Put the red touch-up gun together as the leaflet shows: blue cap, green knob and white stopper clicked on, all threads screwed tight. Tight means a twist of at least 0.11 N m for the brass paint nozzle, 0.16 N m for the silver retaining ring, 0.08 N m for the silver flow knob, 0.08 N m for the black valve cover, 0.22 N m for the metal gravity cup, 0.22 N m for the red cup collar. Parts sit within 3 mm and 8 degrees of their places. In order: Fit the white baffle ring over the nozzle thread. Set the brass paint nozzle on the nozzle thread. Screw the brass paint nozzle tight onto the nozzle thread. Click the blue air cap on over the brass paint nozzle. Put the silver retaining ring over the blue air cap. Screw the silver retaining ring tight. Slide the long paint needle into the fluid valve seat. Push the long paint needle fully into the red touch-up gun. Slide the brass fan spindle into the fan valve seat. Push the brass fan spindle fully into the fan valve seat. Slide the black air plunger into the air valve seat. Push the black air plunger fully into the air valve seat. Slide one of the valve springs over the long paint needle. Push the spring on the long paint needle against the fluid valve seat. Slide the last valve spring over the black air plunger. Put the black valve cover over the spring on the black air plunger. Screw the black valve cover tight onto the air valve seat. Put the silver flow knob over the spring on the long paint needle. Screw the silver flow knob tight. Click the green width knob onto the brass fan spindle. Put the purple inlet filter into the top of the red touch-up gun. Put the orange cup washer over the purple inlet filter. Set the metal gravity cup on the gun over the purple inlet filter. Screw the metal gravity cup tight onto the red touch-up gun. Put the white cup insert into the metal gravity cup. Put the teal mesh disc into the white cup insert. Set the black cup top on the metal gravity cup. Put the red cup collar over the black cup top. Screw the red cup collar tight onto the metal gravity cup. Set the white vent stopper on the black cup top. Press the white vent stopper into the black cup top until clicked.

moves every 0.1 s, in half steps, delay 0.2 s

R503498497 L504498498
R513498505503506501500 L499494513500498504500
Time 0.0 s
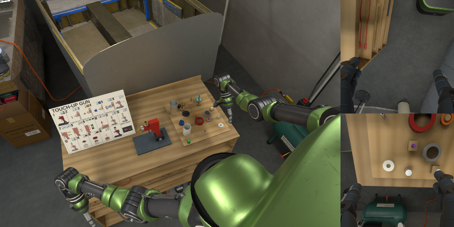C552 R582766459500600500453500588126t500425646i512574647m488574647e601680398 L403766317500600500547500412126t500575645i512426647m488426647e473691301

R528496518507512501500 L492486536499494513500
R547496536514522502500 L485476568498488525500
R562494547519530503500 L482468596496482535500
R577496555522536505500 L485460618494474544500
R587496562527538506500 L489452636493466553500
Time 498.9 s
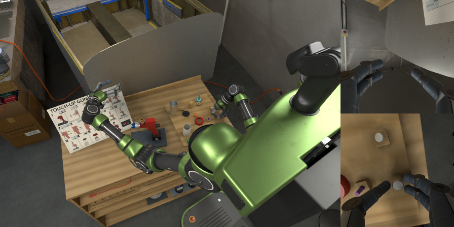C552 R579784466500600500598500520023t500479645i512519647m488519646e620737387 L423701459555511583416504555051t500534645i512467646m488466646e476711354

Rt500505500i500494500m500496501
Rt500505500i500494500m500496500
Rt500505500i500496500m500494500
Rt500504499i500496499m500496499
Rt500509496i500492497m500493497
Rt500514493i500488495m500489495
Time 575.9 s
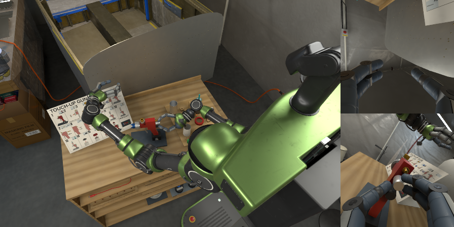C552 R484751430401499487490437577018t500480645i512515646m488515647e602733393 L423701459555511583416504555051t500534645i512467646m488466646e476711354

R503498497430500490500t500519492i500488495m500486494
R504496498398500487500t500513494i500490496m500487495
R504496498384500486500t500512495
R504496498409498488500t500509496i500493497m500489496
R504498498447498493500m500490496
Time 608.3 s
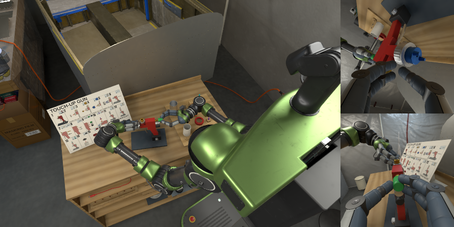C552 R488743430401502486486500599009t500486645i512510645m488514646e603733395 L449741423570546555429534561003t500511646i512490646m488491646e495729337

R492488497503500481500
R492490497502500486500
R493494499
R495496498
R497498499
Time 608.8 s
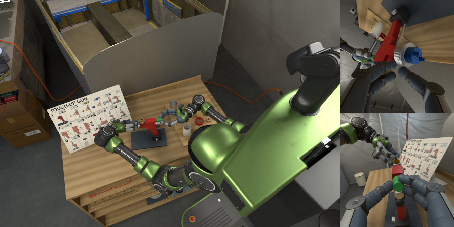C552 R486742430402512487486500599009t500486645i512510645m488514646e601733395 L449741423570546555429534561003t500511646i512490646m488491646e495729337

R499500498
hold
R502502499
R502502499
R502504499
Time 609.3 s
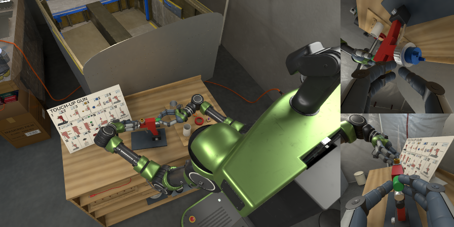C552 R485742430402512487486500599009t500486645i512510645m488514646e601732395 L449741423570546555429534561003t500511646i512490646m488491646e495729337

hold
R502502499499500507500
R502502499498500514500
R502504499497500519500
R502504499497500519500
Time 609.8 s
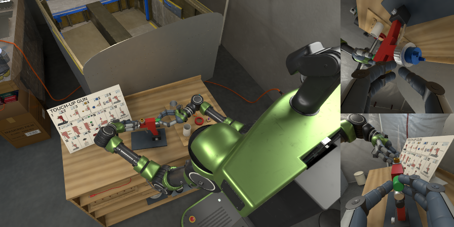C552 R485743430401510487486500599009t500486645i512510645m488514646e601732396 L449741423570546555429534561003t500511646i512490646m488491646e495729337

R499502498498500514500
Rt500517493i500491497
Rt500518492i500490496m500480491
Rt500521490i500488495m500478489
Rt500523488i500485493m500476488
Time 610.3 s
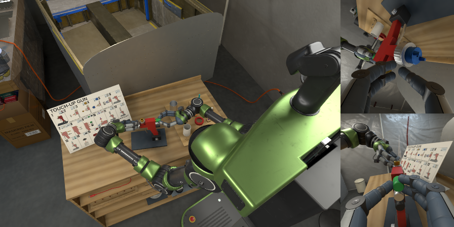C552 R485744430401500486486500599009t500486644i512510645m488514646e600732396 L450741423570546555429534561003t500511646i512490646m488491646e495729337

R499498498t500524488i500484493m500475488
Rm500475487
hold
L506498499
L514498502
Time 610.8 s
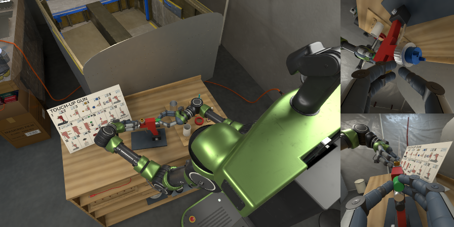C552 R485743430401500486486500599008t500487644i512510645m488514646e600732396 L449741423570546555429534561003t500511646i512490646m488491646e495729337

L522498505
L525498506
L524498505
L520498504
L519498503m500498501
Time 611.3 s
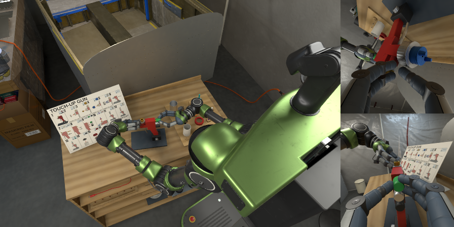C552 R485743430401500486486500599008t500487644i512510645m488514646e600732396 L453740424570546555429534561003t500511646i512490646m488492646e497730337

Lm500496502
L511498504m500494503
Rt500518492i500489495m500479490 Lm500492504
Rt500515493i500491496m500481491 Lm500491504
Lm500490504
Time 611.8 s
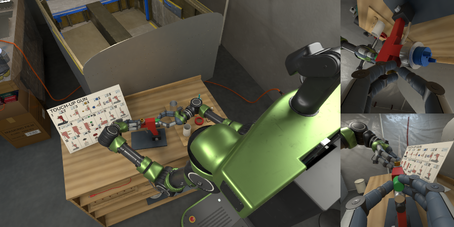C552 R484744430401500486486500599009t500486644i512510645m488514646e600732396 L454740424570546555429534561001t500511646i512490646m488495644e498730336

Rt500516493 Lm500489505
hold
Lm500488505
Lm500487505
Lm500486505
R502498499t500519491i500489495m500479490 Lm500485506
R495498498t500520491i500488495 Lm500484506
R486498498m500478490
R483498497t500522490i500487494m500477489 Lm500483506
R481498497t500525487i500485493m500475487 Lm500482506
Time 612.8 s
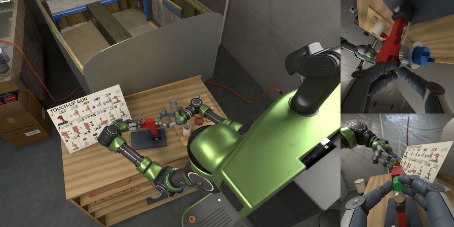C552 R484744430401500486486500599009t500486644i512510645m488514646e600732396 L453740424570546555429534561002t500511646i512490646m488494645e498730336

R479498498t500528485i500483492m500473486 Lm500480507
R479498498t500530483i500481491m500471485 Lm500479507
R481496497t500532480i500480489m500473487 Lm500478507
Rt500533479i500480489m500472487 Lm500477507
R481498497i500480489 Lm500475508
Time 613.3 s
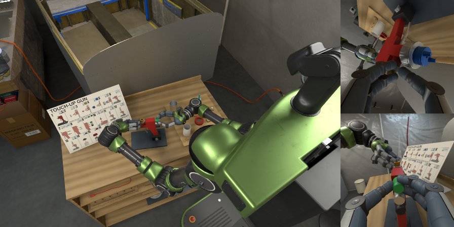C552 R483744429401500486486501599006t500487644i512507644m488514644e599731397 L454740424569546555429534561001t500511646i512490646m488495645e498730337

R479498498 Lm500474508
Lm500473508
Lm500472508
Lm500471508
Lm500470508
R480500500 Lm500470508
Lm500469507
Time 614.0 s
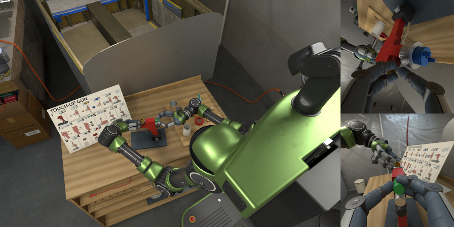C552 R482743429401500487487501599005t500488643i512506643m488515645e598731397 L453740424569546556428534561001t500511646i512490646m488494645e498730337

R482500499 Lm500468507
Lm500467507
R485500500t500523488i500488494m500478492 Lt500504500i500496500m500463506
R495500502t500507497i500497498m500493498 L506498504m500461506
R503500503t500499500i500501500m500501500 L499498503i500497500m500460506
Rt500498500i500503500m500502500 L492498501m500461505
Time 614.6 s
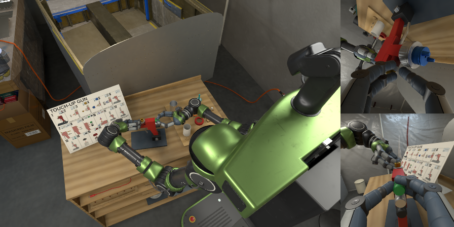C552 R482743429401500486486501599005t500488642i512504642m488515646e598731397 L453740424569546556428534561006t500513646i512488646m488492646e497730337

R506500499t500499500m500502500 L488500499m500465504
R512502501 L484500498m500478502
R521502502i500502501m500501500 L476498495m500518498
R530502504i500502501 Lm500528496
R539502504t500501499m500499500 Lm500526496
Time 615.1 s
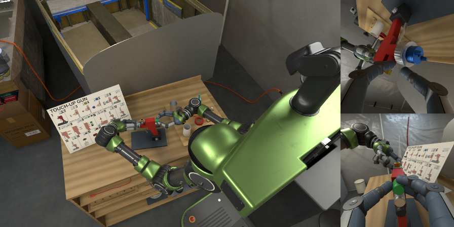C552 R483743430401500486486500599011t500484643i512507643m488518646e599732397 L449740424570546555429534561024t500515646i512487646m488459651e494728338

R544500505 L499498498m500515497
R542498505i500499499
R528496503t500499501i500505501m500501500
Rt500497502i500508502
Rt500496503i500509503m500502501
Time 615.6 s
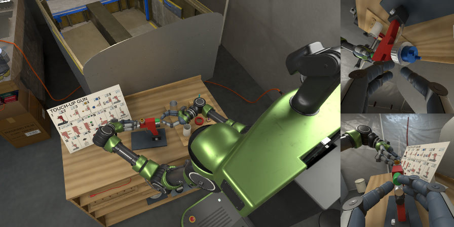C552 R490744431401500487487500599011t500485642i512509643m488517646e604733394 L448740423570546555429534561011t500515646i512487646m488486647e493728338

R502500499t500496502i500507502m500502501
Ri500504502
hold
R504498498t500499500i500502501
R509498500t500504500i500496500m500496500 L499496498
R528500505499502498500t500505499i500496499m500496499 L479498496
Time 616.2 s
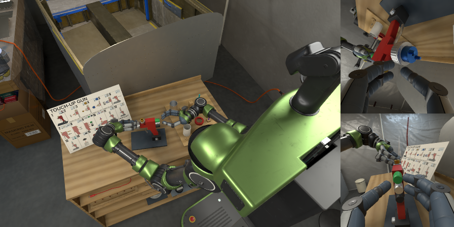C552 R490744431401500486486500599022t500480645i512519647m488519647e604733394 L448740423570546555429534561011t500515646i512487646m488487647e493728338

R551508517497506493500t500517493i500486495m500486495 L455500492499496503500
R564522535491514480500t500504499i500496499m500496499 L437508482500488509500
R566538554485522467500t500513494i500489496m500489496 L431516474499480518500
R562550566480530454500t500494503i500504502m500504502 L438518469499476522500
R560554572475534448500t500493504i500505503m500505503 L449516470498478521500
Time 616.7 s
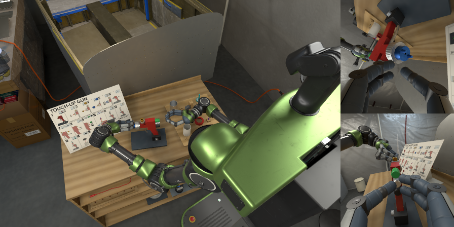C552 R498746434401506491491504600002t500491642i512510644m488511644e609735391 L440741422567547557426533559011t500515646i512487646m488487647e490726338

R563554573470538443500i500507503m500507503 L469510479499484513500
R566550569468538442500t500495502
R568544564466538443500
R574536557466538443500
R579528550466540443500
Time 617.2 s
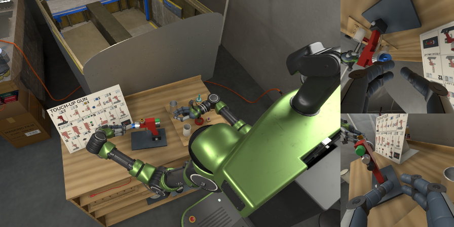C552 R511758450410543509520521596013t500484645i512515647m488515646e613736390 L431744418554554565416525549011t500515646i512487646m488487647e491728335

R585520543467540445500
R591512536467542445500
R594506530467542445500 L502498499
R599498521467542445500
R604492513467542445500
